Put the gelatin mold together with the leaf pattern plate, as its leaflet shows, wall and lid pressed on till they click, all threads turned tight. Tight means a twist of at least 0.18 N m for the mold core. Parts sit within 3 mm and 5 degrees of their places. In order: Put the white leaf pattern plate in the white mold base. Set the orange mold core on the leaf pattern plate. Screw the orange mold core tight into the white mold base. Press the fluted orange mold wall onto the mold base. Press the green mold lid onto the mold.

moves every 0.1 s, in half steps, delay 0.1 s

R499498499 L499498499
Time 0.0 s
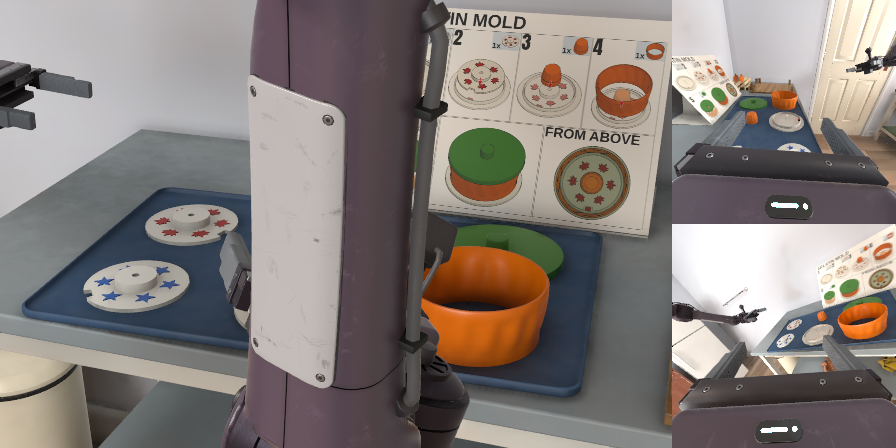C524 R493586417475507597589541520110e500505337 L414596551593507464464503407110e332537507

B503498501
B511494504
B522490508
B532485512
B539480515
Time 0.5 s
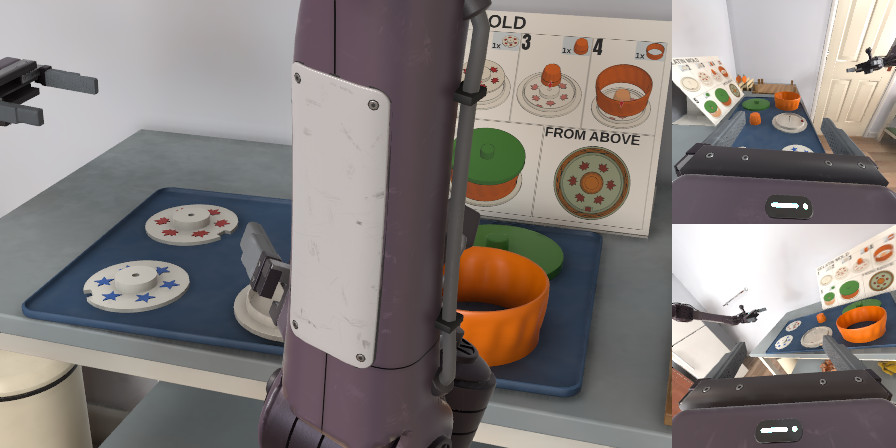C524 R499585422474507596589541521110e506505341 L416596555594507466466503406110e336537509

B544478517
B547477518
B547477518
B545478517
B540481515
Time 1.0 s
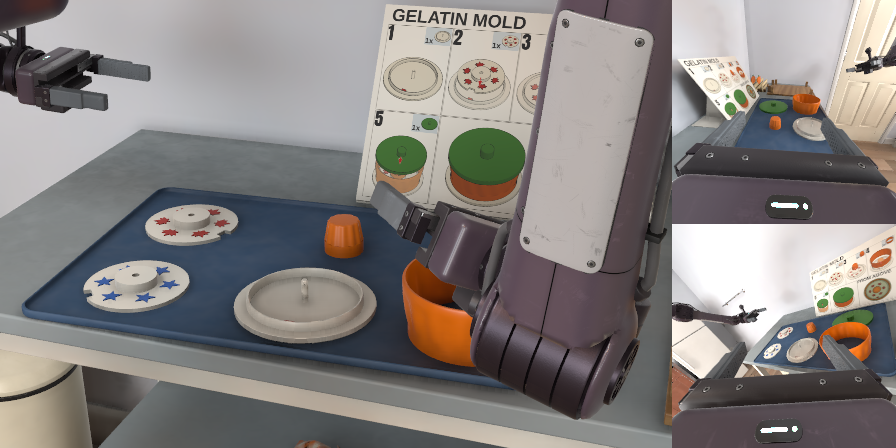C524 R523586444467507594587541527110e533505362 L432596571596507472472503404110e352537519

B532485512
B523489509
B513493505
hold
hold
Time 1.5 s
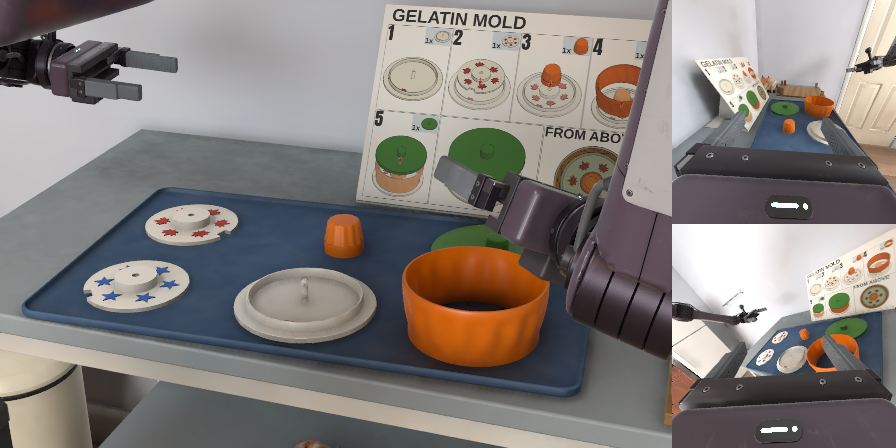C524 R534586456464507593586541530110e550505377 L439597580597507476475503403110e362537526

hold
hold
hold
hold
hold
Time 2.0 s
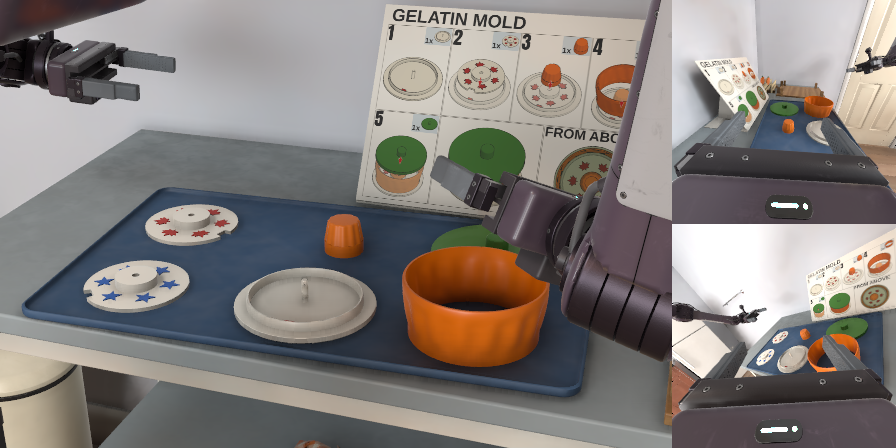C524 R534586456464507593586541530110e550505376 L438597579597507476475503403110e362537526

hold
hold
hold
R488494514497494492500 L502500496498490504468
R480490530492488483500 L506502495496482511500
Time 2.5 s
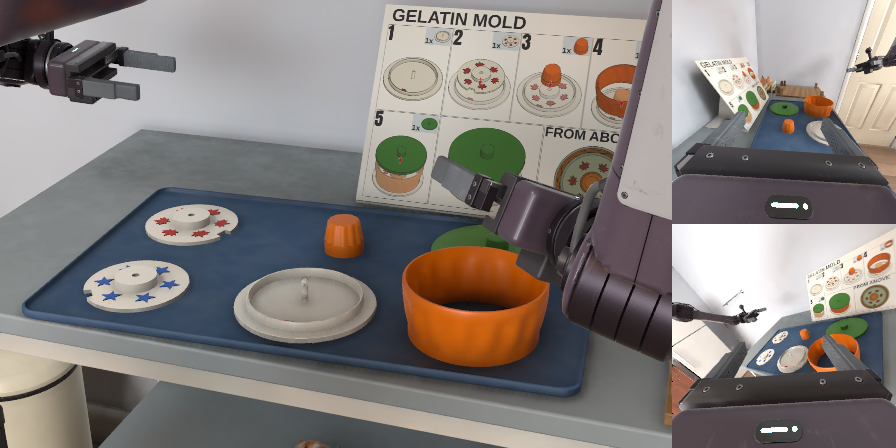C524 R533586456464508593586541530110e550505376 L439596579597507477476503403110e362537526

R472488539489486478500 L502504493495476514500
R464488545486484475500 L502504493494470515500
R462492546487480472500 L504504492492468516500
R465496547485480471500 L503504490492468516500
R467500545484482472500 L503506490493468518500
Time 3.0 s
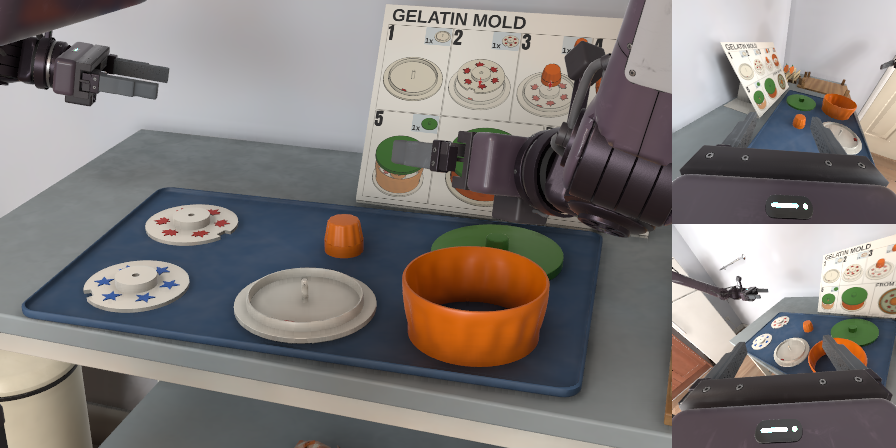C524 R525583468454526585588524541110e554492382 L440598578598520502503495400078e348527524

R468502544485482474500 L504506492493470518500
R468506544485480474500 L504506492494470515500
R467510545485480474500 L503506490494468515500
R468516544487482472500 L502506489493468518500
R471518542486482475500 L502504489493470518500
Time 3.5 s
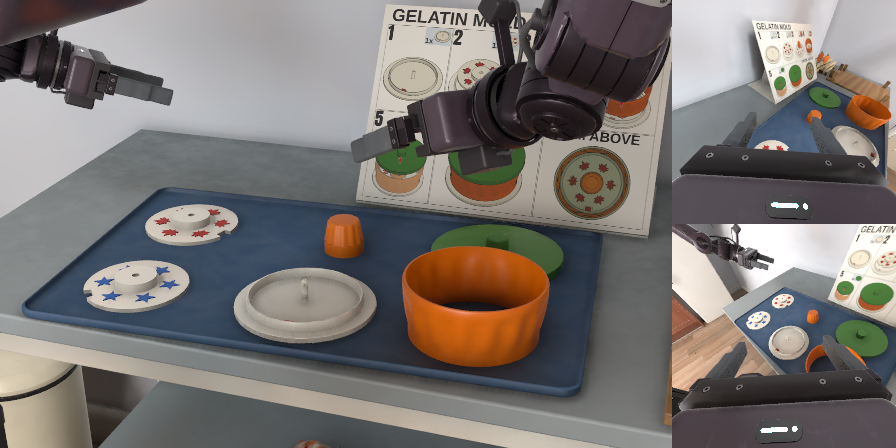C524 R515586482450550571584507554110e554489385 L442600576589536528534490406078e339520521

R477514530487486480500 L503504490493470518500
R486510518491490484500 L503506490493468518500
R492506509 L500506490492468516500
R496500501499498498500 L499506488494468515500
L499506488493468518500
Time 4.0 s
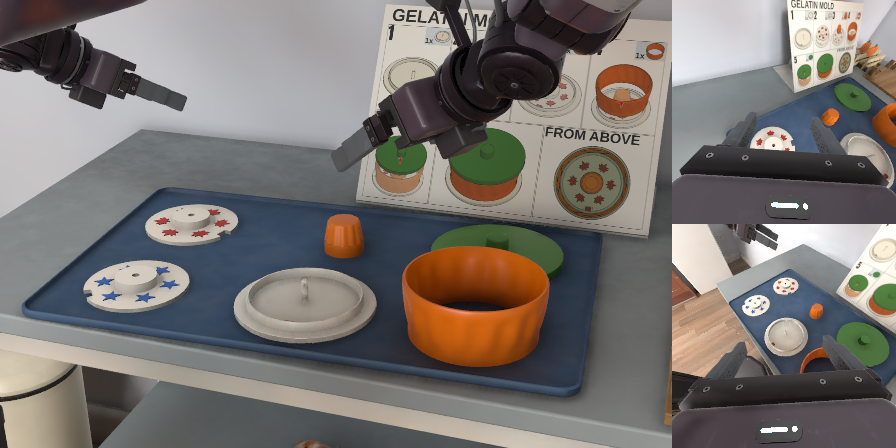C524 R511589488451561562578500562110e551509379 L442602573570552549561492421078e337518520

L499506488493470518500
L499504488492470516500
L498506487494470515500
L499504488495476514500
L498502491497484510500
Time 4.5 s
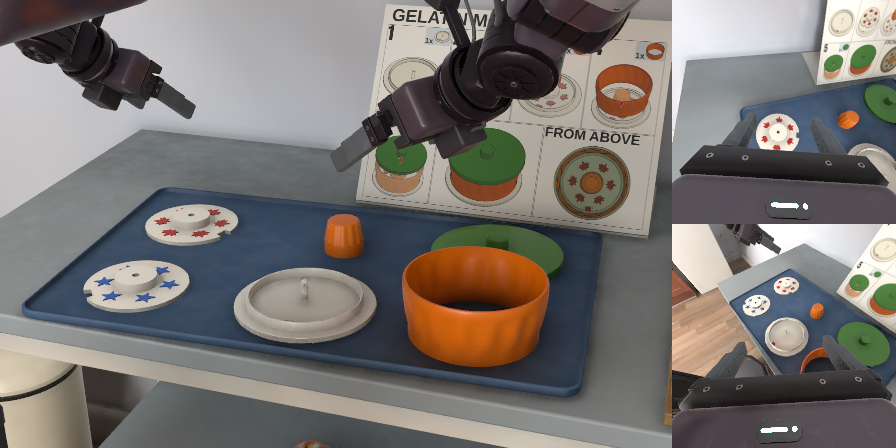C524 R511589488451562562578500562110e551508379 L442604570545565562582498443078e341521522

L499498496498492504500
hold
hold
L497500500
hold
hold
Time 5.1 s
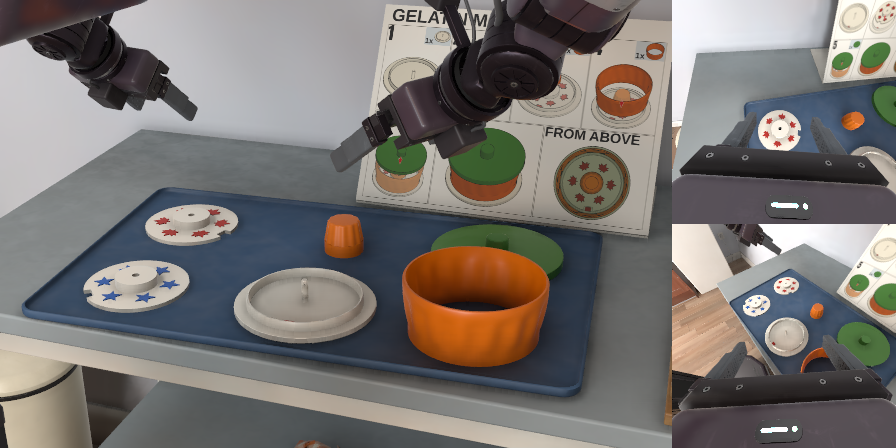C524 R511589488451562562578500562110e551508379 L442604569540567563585500447078e343523523

hold
R499498496 L498498497
hold
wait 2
R498500497 L497502500
R499512498e498522497 L497512500e505512504
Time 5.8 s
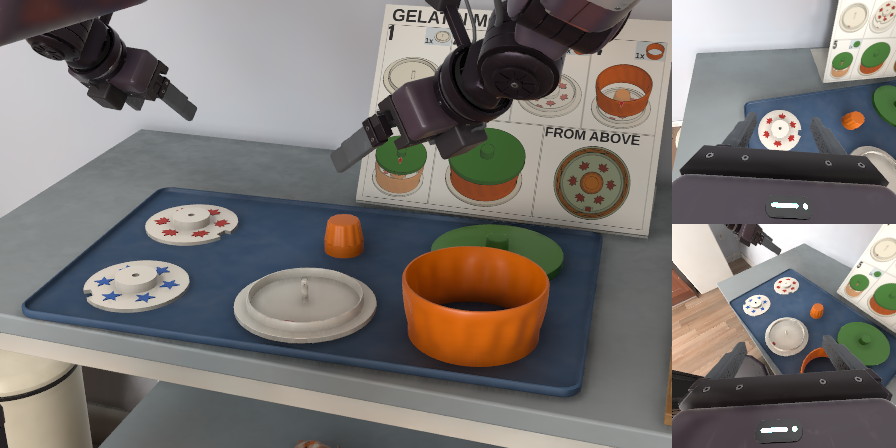C524 R511589488451561562578500562110e551508379 L442604569540567563585500447078e342522523

R499526498e498538497 L499526498e505528504
R499538498e496548498 L500538497e505542504
R499548498e496558498 L499548498e507548502
R499550498e496560498 L497550500e506548501
R498542497e497550500 L499544498e504546502
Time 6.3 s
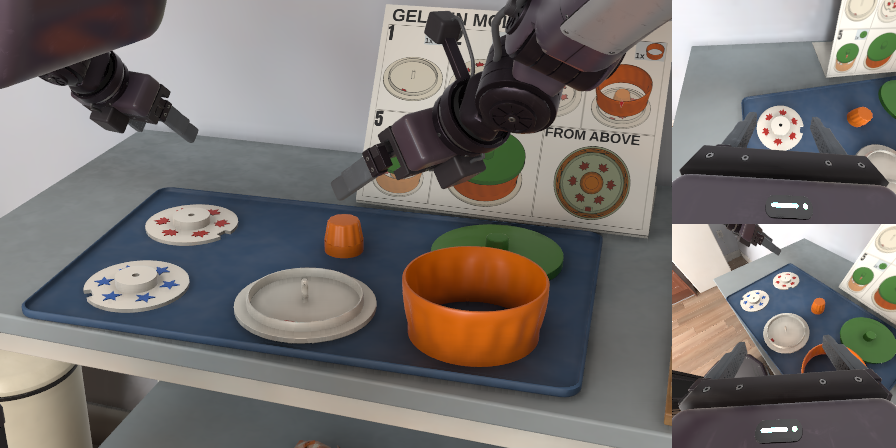C524 R511599488451561562578500562110e550521378 L442615569539567563585500447078e343533523

R498540497e500544500 L500540497e504544502
R498542497e498546501 L499540498e503546500
R499540498e497548500 L499540498e503544500
R499538498e497546500 L499540498e504542502
R499538498e500542500 L499538498e504540502
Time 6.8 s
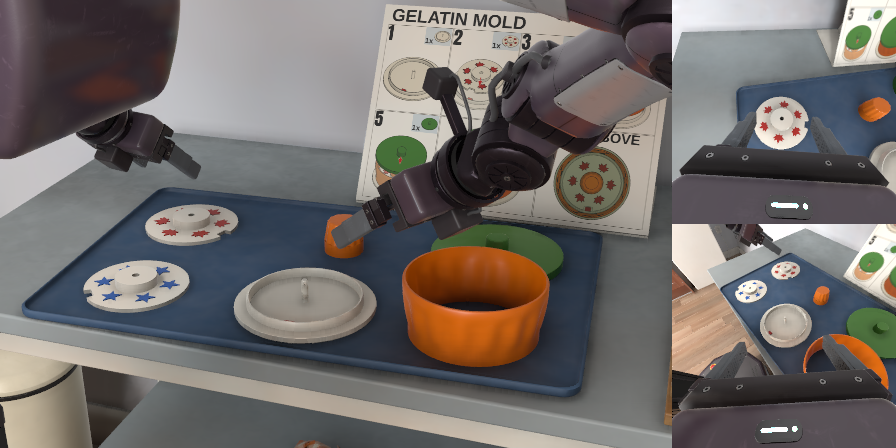C524 R510610488451561562578500562110e550530378 L442625569539567563585500447078e343542523

R499536498e500540500 L499536498e501540502
R500528497e503532500 L499528498e498538501
R498516497e504518502 L499516498e498528501
R498504497
L497500500
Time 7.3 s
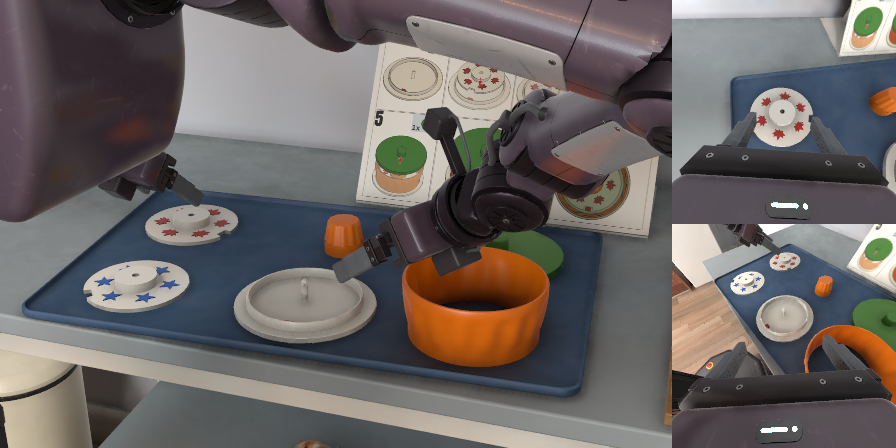C524 R510619488451562562578500562110e551538379 L442634569540567563585500447078e342552523

hold
hold
hold
L508522517501498502500
L517544532
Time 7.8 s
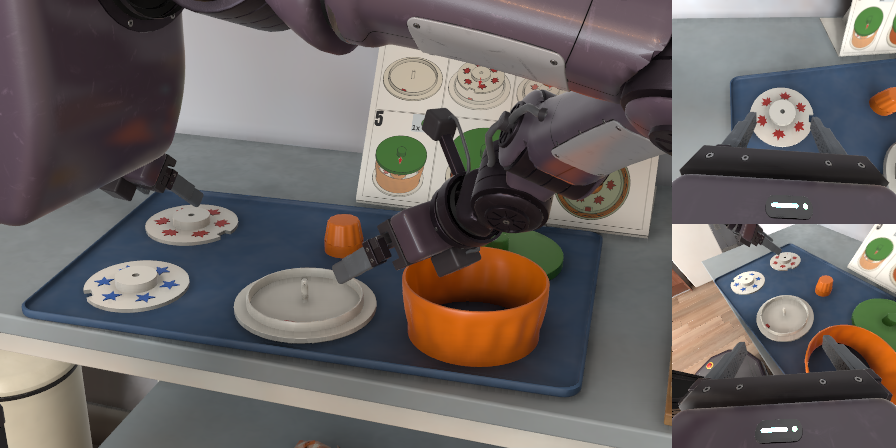C524 R511619488451561562578500562110e551538379 L442635570539567563585500447078e343552523

L522548536
L519540531
L510526520
L503514508
hold
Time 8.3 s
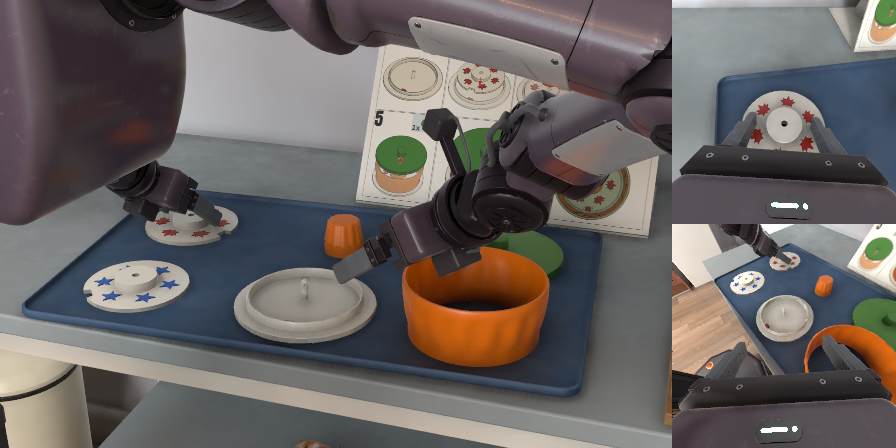C524 R511619488451562562578500562110e551538379 L447646578538567564585501448078e351559526

L498500501
L498498501500500500460
L500498500500500500460
L499498498500500500460
hold
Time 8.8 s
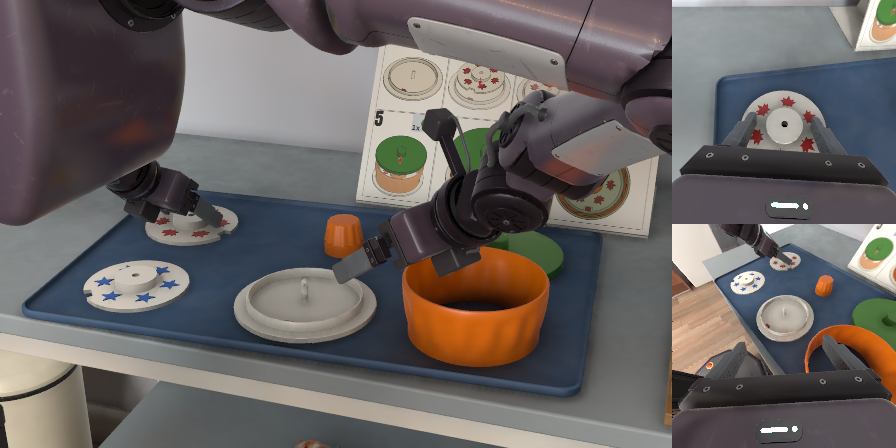C524 R511619488451562562578500562110e551538379 L447646578538567563585501448077e352560526

L499498498500500500460
L499500498500500500460
L499500498500500500490
L499500498500500500490
L499500498500500500490
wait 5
L500468497500508500500
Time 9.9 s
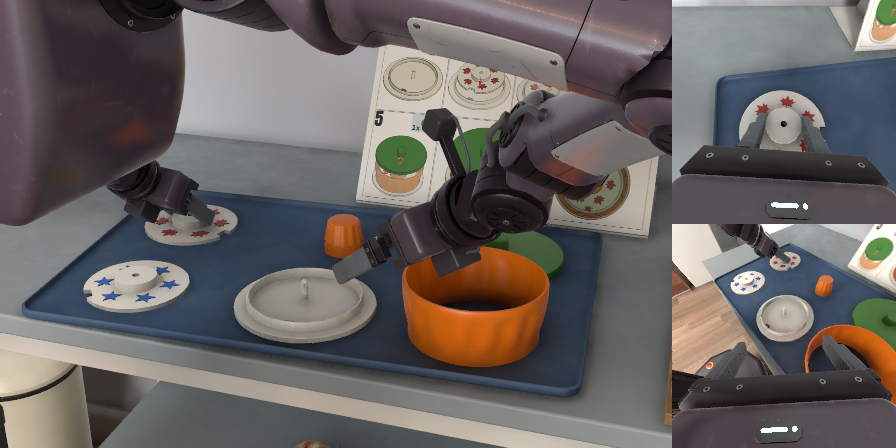C524 R511619488451561562578500562110e551538379 L447646578538567563585500448050e352560526

L504440492500518500500
L516434478502528499500
L527448459500534500500
L539464445500536500500
L548476434500538500500
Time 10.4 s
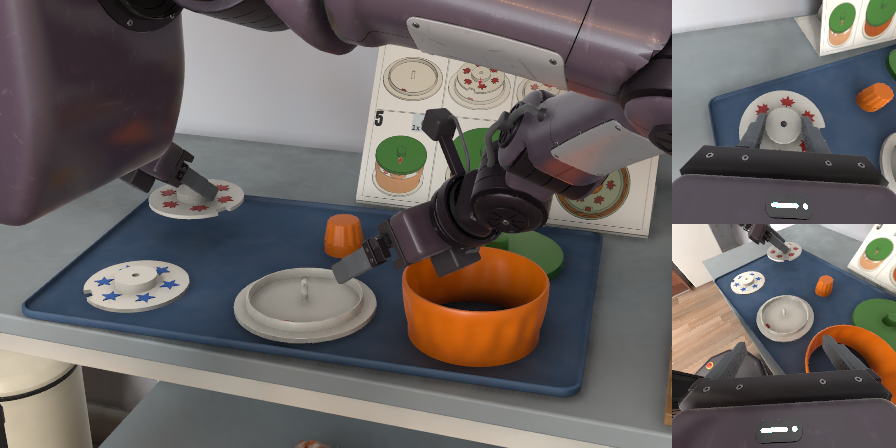C524 R510619488451561562578500562110e551538379 L452633572552567553571501430050e346553525

L552488426500538500500
L552492423500536500500
L549494423499536498500
L546496425500536500500e524502512
L547496427500538500500
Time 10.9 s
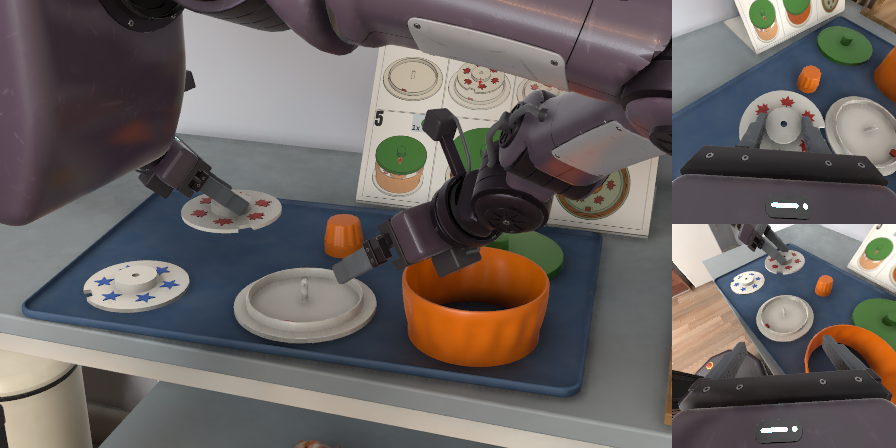C524 R511619488451561562578500562110e551538379 L468630550568567529539501408050e350553528

L546496428500538500500
L544496426500536500500
L544494426500536500500
L544494426499536498500
L543496427498536501500
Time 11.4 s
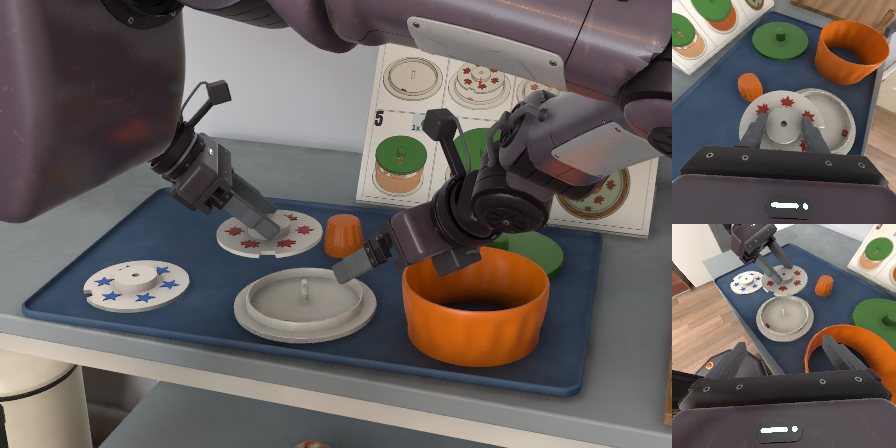C524 R511619488451561562578500562110e551538379 L482629530574567504504501400050e359555531

L540500430498536501500
L535504436500532500500
L521514459500520500500
L508520481500508500500
L500518493
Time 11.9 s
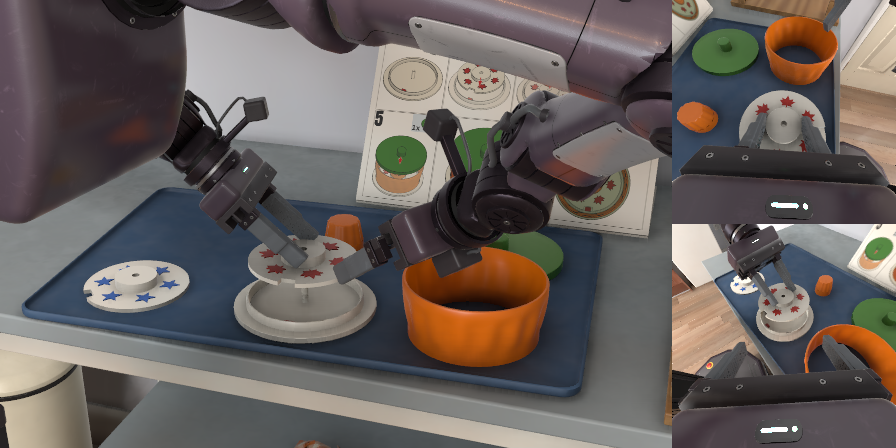C524 R511619488451561562578500562110e551538379 L490632517572568486481500402050e369558533

L497512500
L498506501
L497504500
L497502500
hold
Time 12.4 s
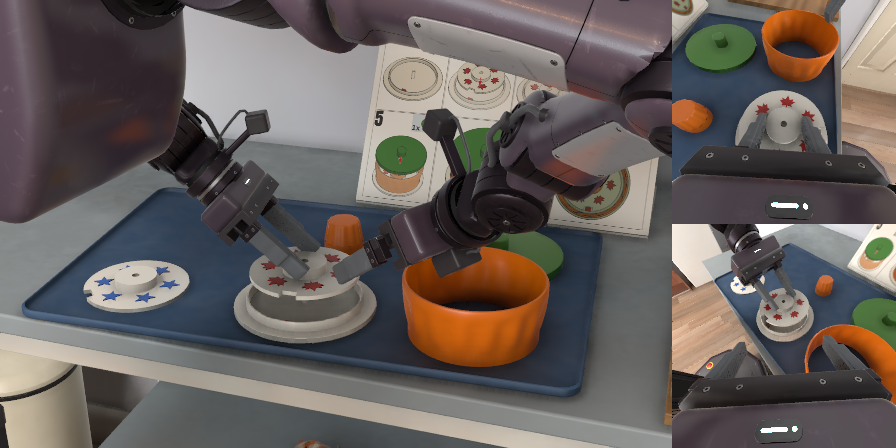C524 R511619488451561562578500562110e551538379 L490635516572568486481500402050e370559533

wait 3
L498500497499502498500
L498502497
L496508498502502499500
L496510498
L498512497
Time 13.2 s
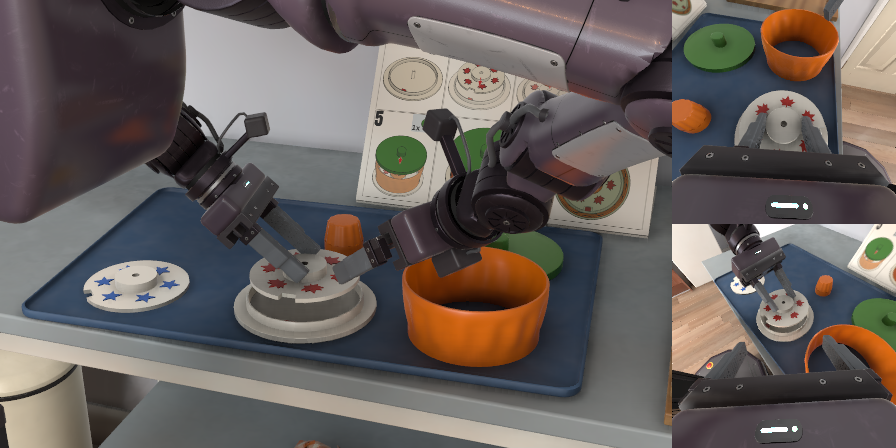C524 R511619488451561562578500562110e551538379 L490636516572567486480501402050e370560533

L499510498
L498506501
hold
hold
hold
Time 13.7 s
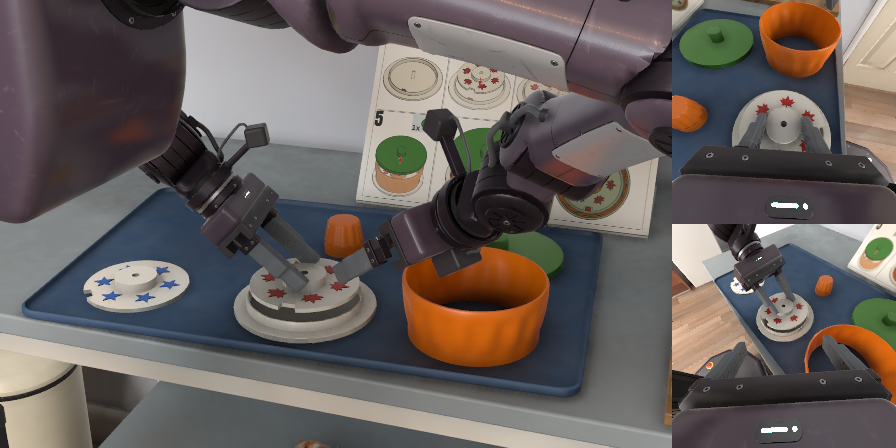C524 R511619488451561562578500562110e551538379 L490638516573567486480501402050e370561532

hold
hold
L497496500
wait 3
L497514500
L497528500
L499528498
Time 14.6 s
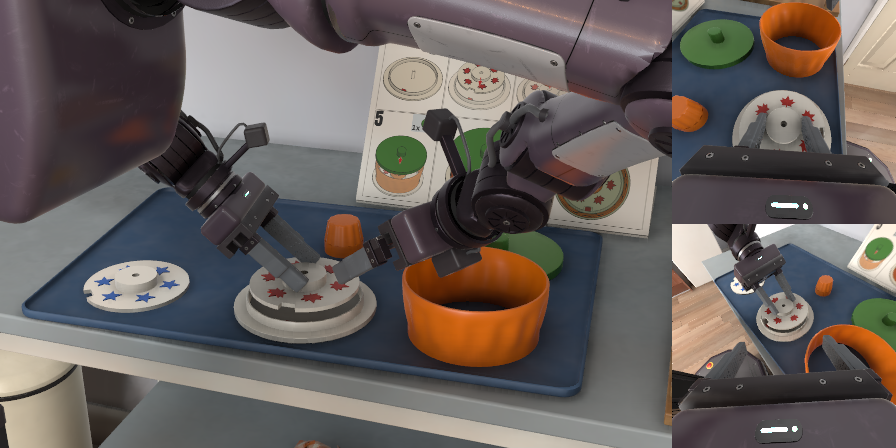C524 R511619488451561562578500562110e551538379 L490640516572567485480501402050e371562532

L499520498
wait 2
L497500500
hold
L497500500500500500522
hold
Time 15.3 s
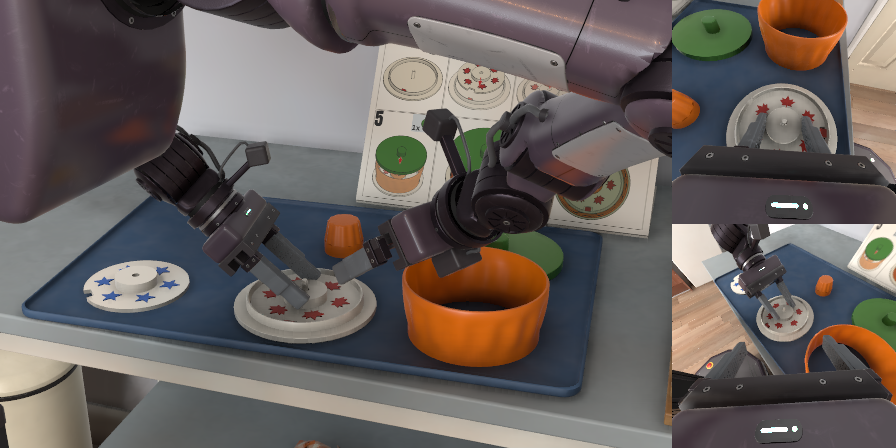C524 R511619488451561562578500562110e551538379 L490644516573567485480501402050e372563531

hold
hold
hold
hold
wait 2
R494504525499510498468 L493468500e493480510
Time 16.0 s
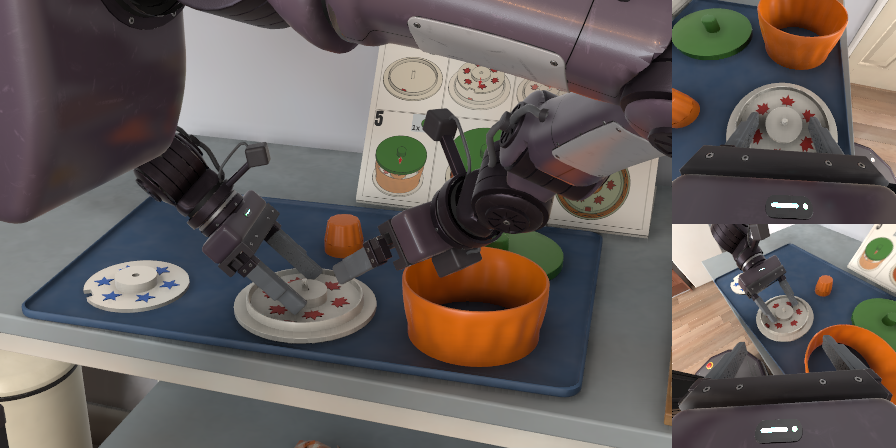C524 R511619488451561562578500562110e551538379 L490644516573567485480501402072e372563531

R491510554499520498500 L482438503
R485514576499526498500 L458430511499502498500
R482516586497530500500 L432436519498502497500
R482516592496532498500 L413446524498504494500
R482516592496534498500 L405458524498504494500
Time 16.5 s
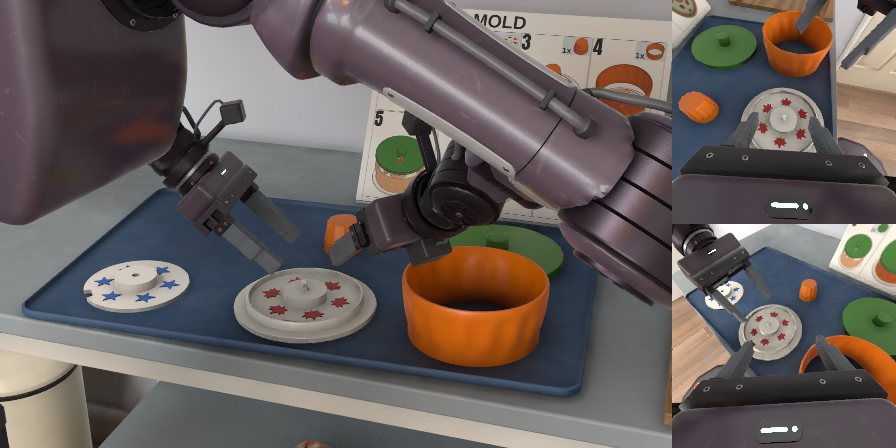C524 R508623503463563569589501546083e544562383 L481630518573566485479500402072e360554532

R483518590496534498500 L405464527498504494500
R486518591498534497500 L411468525498504494500
R488518590499534498500 L429474519499504496500
R486520588497534500500 L448482511
R490520586497534500500 L474490505499502498500
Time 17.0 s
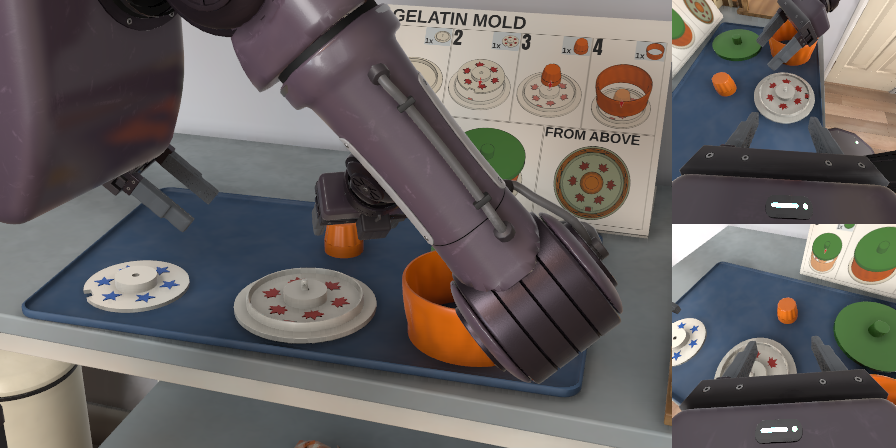C524 R502628532490565575599501513078e528588407 L455620525576562481476501403072e336541522

R490518580499532498500
R493514560499524498500 L500500500
R496508538499516498500
R500504517499510498500
R502502503
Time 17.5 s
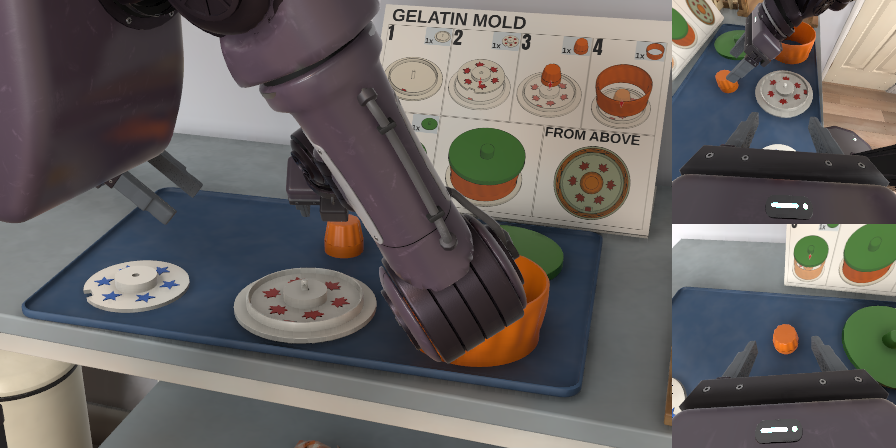C524 R499632549506567574600500492078e520593421 L453620526576562480475500403072e336540521

hold
R502500499
hold
hold
hold
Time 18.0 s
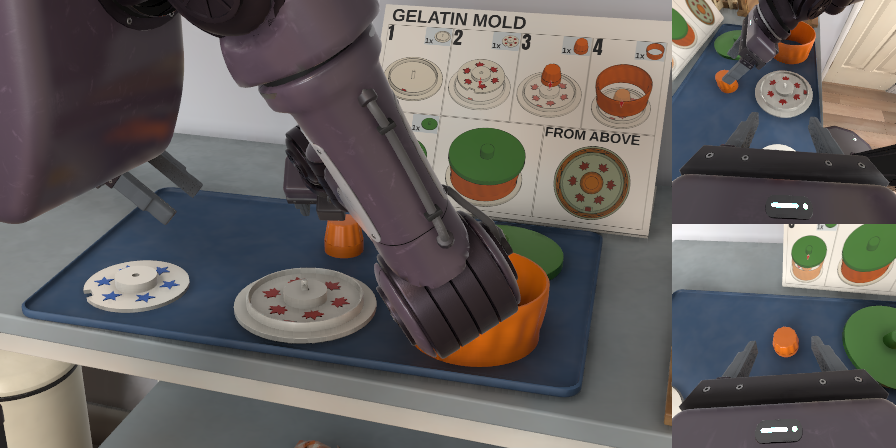C524 R499632550508567574600499490078e520593423 L453620526576562480475500403072e336540521

hold
hold
R502498496 L502498496
hold
L502500496
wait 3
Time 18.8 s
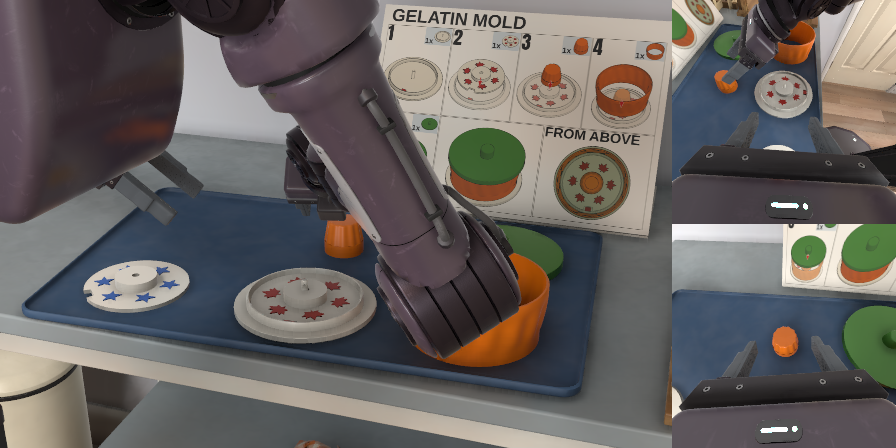C524 R499632550508567574600499490078e520593422 L454620525576562480475500403072e336540521

R503518508e487504510 L500498497
R504538519500502500500
R504546522
R504544522
R503538518
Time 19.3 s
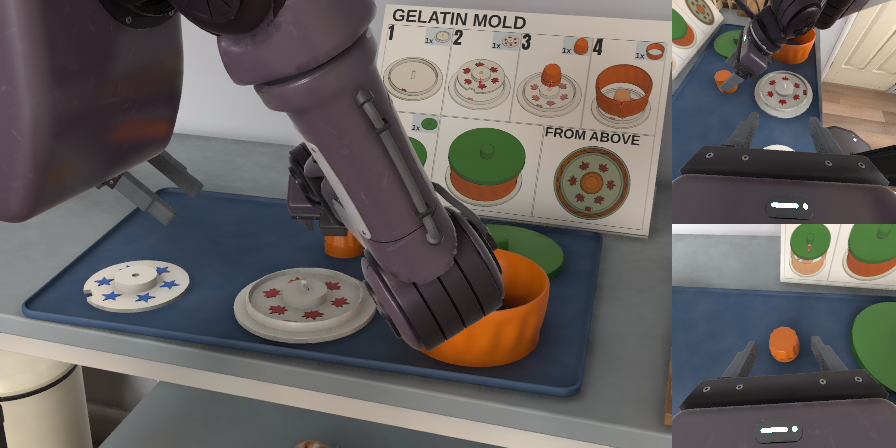C524 R500641555508567573599499489078e517593426 L454620526576562480475500403072e336540521

R502526513503500500500
R501518504
R501508502
R500502500
hold
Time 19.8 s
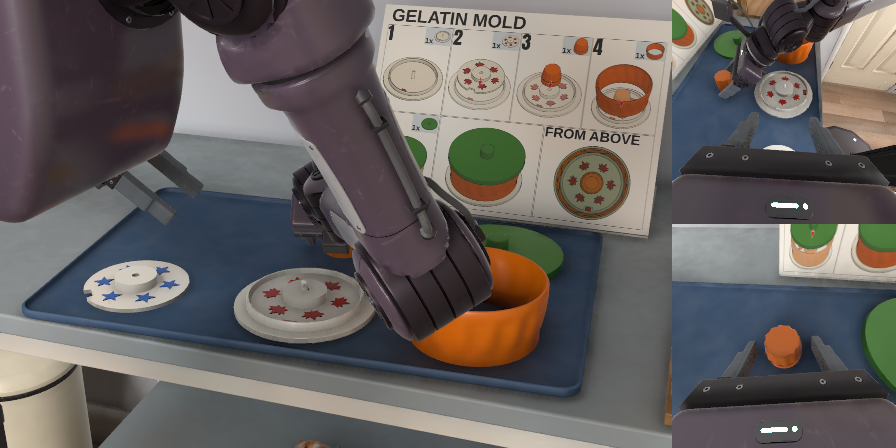C524 R500647558508567574599500489078e516593430 L454620525576562480475500403072e336540521

hold
R503498498500500500460
R503498498500500500460
R500498497500500500460
hold
R500498497500500500460
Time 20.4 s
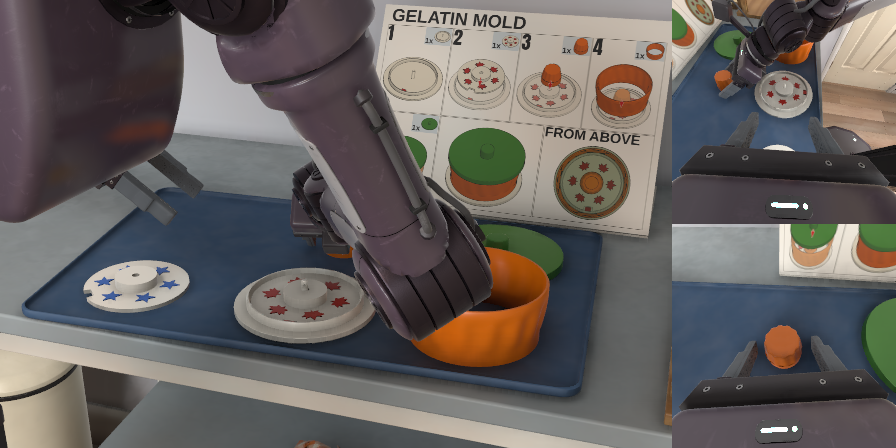C524 R500647558508567574599500489070e516593430 L454620525576562480475500403072e336540521

R500498497500500500460
R502498499500500500490
R502498499500500500490
R500498497500500500490
hold
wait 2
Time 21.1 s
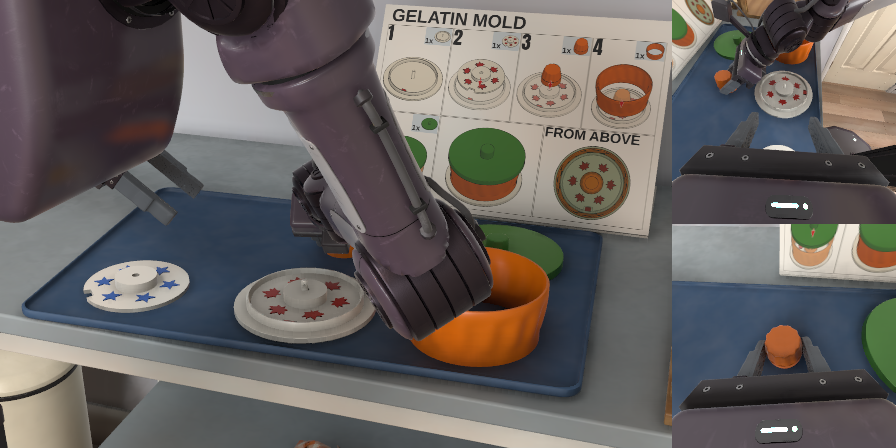C524 R500647558508567574599500489051e516593430 L454620525576562480475500403072e336540521

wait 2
R500468497
R498436494e507500492
R491428474500490500500e513500475
R484440449500480500500e521498454
R476460425500472500500
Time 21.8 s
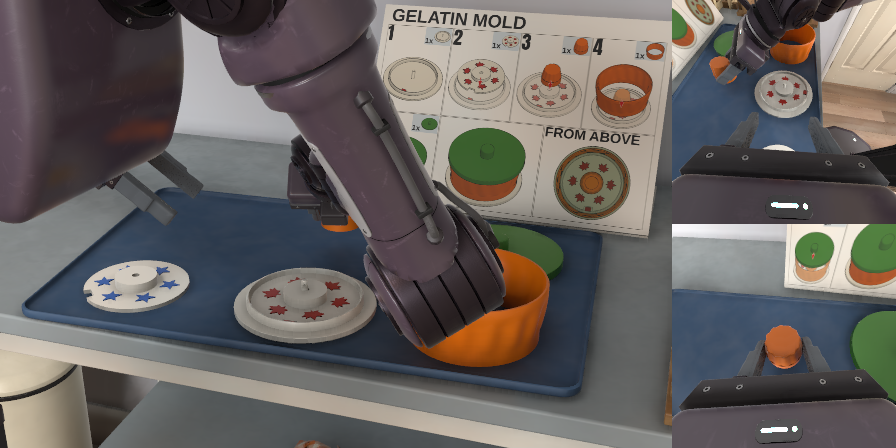C524 R499635554505567574600499495051e518593427 L454620526576562480475500403072e336540521

R468478409500466500500
R467490400500464500500
R466496398500464500500e532474423
R466500403500464500500e528470431
R469506413498466501500e528468444
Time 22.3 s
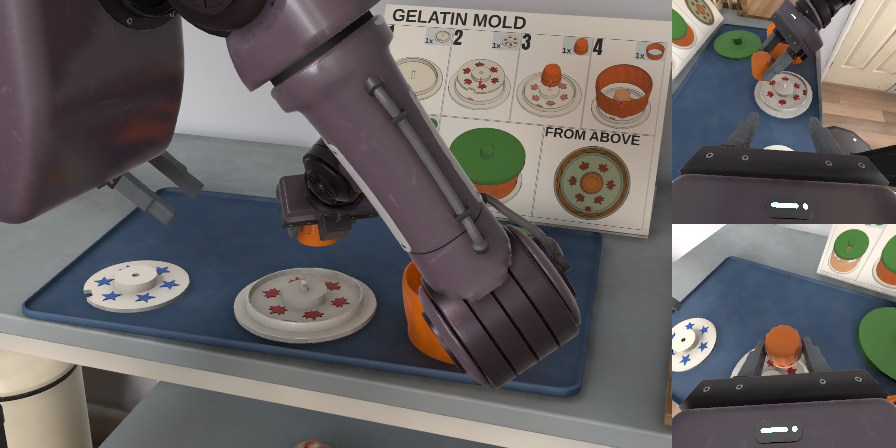C524 R490630526480567571596498529051e529587402 L454620525576562480475500403072e336540521

R479516443498478501500
R489524473501490502500
R496522491
R499514496
R500508497
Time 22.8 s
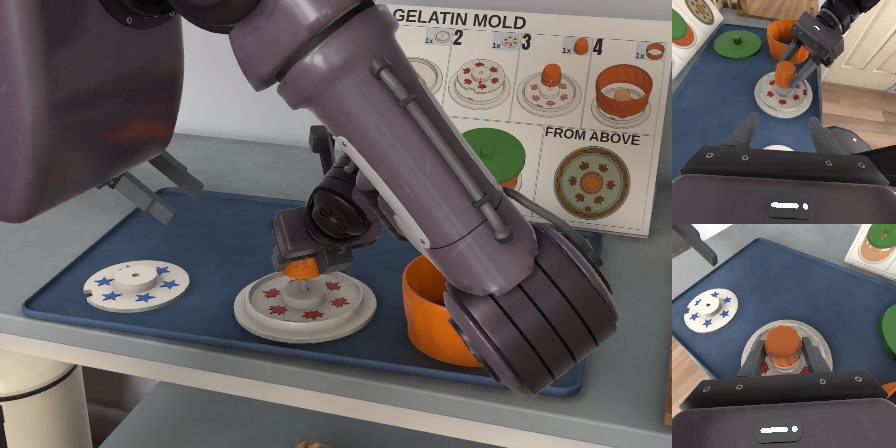C524 R488635518472567569592499539051e531584397 L454620525576562480475500403072e336540522

R500506497
hold
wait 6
R500498500
hold
hold
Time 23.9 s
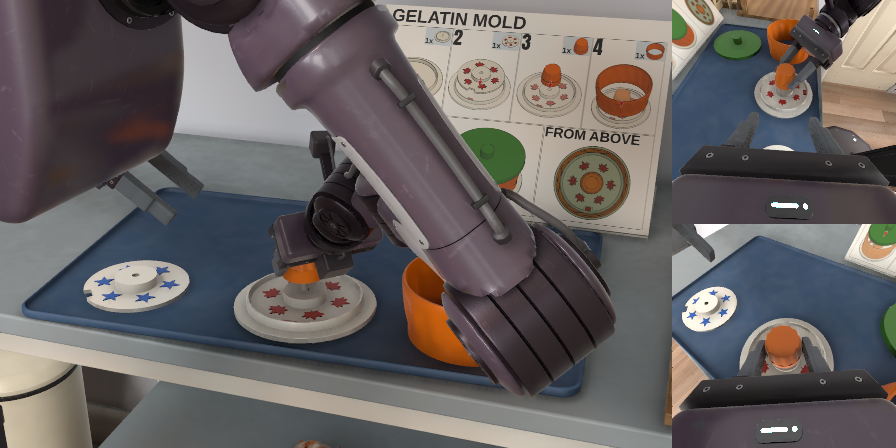C524 R488635518472567569592499539051e531584397 L454620525576562480475500403072e336540522

hold
R500502497
R500504497498500501500
R500508497
R499512498
R499514498
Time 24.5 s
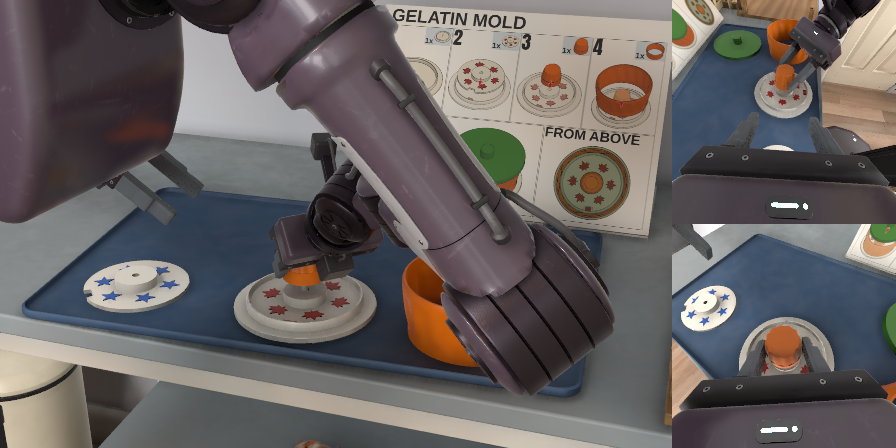C524 R488637518471567568592500539051e530584397 L454620525576562480475500403072e336540522

R499512498
R499514498499500498500
hold
hold
hold
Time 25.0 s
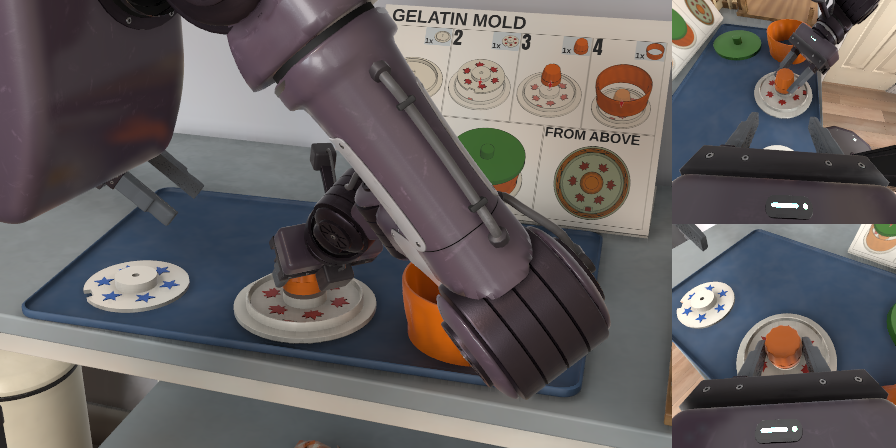C524 R488639518471567568592500539051e530585397 L454620525576562480475500403072e336540522

R500502500500500500521
hold
hold
hold
hold
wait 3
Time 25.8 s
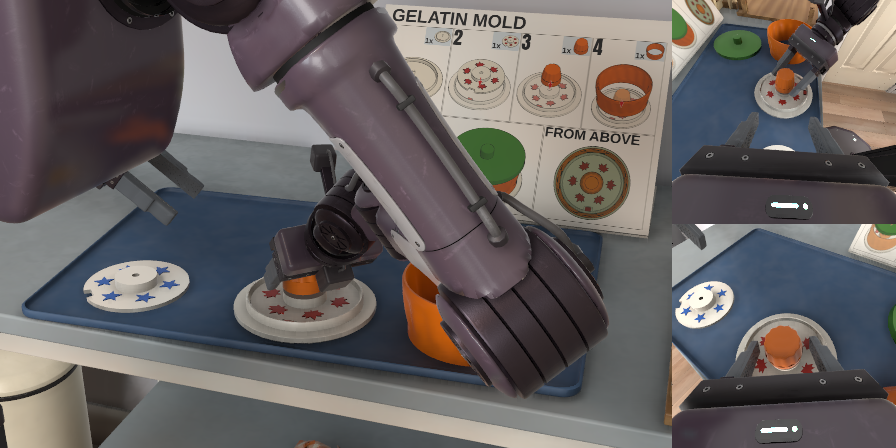C524 R488640519471567568592500539072e530585398 L454620526576562480475500403072e336540522

hold
hold
R500494497495492494500 L513516488500490497460
R499490496489486488500 L527534477499480496460
R498488494484482485500 L539548468500474493460
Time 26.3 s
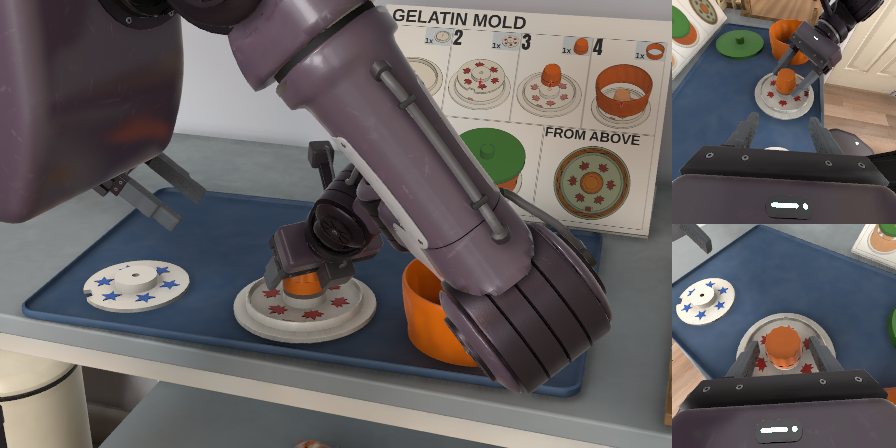C524 R488639518471570565590498543072e530585399 L456622524578561484480500402072e336541522

R500486493481478482500 L545556466501470492500
R500486493480476480500 L543558465500468493500
R500486493478476481500 L539554465500470493472
R500484493480476483500 L529546475501480494500e537552499
R501484494480476483500 L520540487500488497500
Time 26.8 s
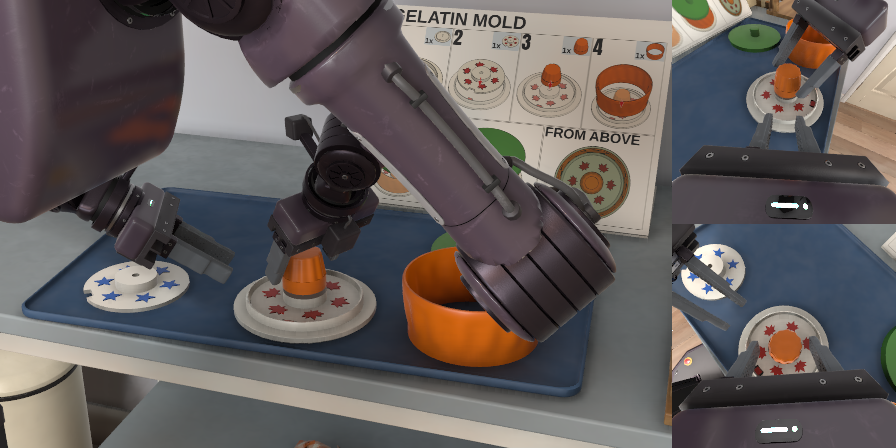C524 R488635517473585546578492561072e534583413 L467637515583556505506500400032e345557522

R501486494480476480500 L515534496
R499484496480476480500e511470587 L510532497
R498484497478476481500e519454591 L506524498501500502500
R499484498480476483500e527432595 L503518498500500503500
R499486498481476482500e530408595
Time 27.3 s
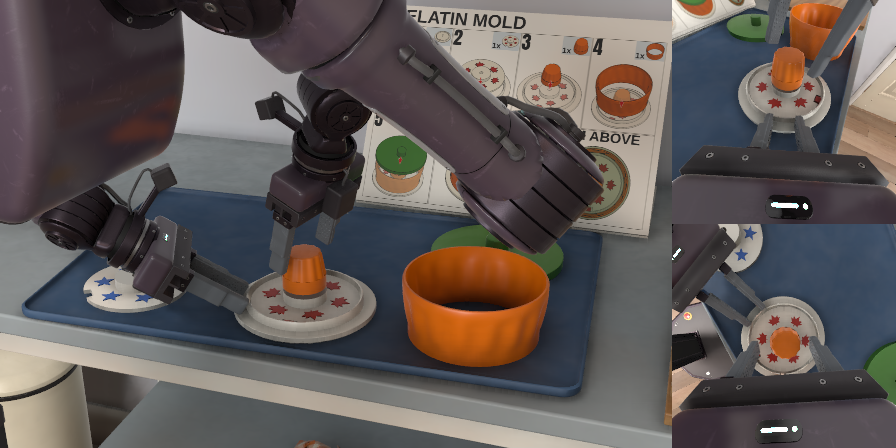C524 R487631516482595523560492579072e537577435 L471645515583555508510500400031e351564522

R502486499480478480500e521398594 L496510498
R503486500480478480500e503400590 L496510498
R504486502481478482500e489410581
R504488502485482486500e481428564
R503492500488482491500e481448544
